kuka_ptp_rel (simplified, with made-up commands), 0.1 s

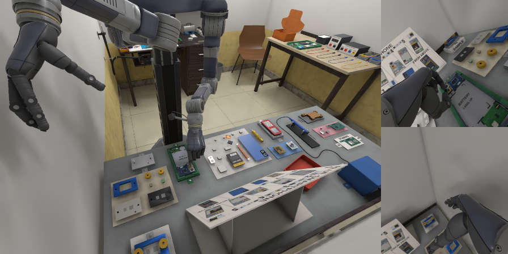R joints -20 102 62 78 -66 -90 13, 613 -332 471, 38 43 -82, 58 -80 -15, 96, tips 15 -12 123, 21 106 124, 4 106 125, -13 107 122, -28 104 102. L joints -25 13 -12 84 -15 -48 25, 512 -59 39, 23 -11 -97, -92 31 -25, 1, tips 17 -35 106, 19 -57 108, 7 -44 64, -10 -41 57, -22 -41 52. Torso joints 631. Base. Camera 933 -218 654, -69 25 -68, 34 94 1

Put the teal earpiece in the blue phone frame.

L: PTP_REL {A1 -2.07, A2 1.51, A3 -0.04, A4 -2.06, A5 -4.25, A6 -2.79, A7 6.60}
L: GRIP(0.3)
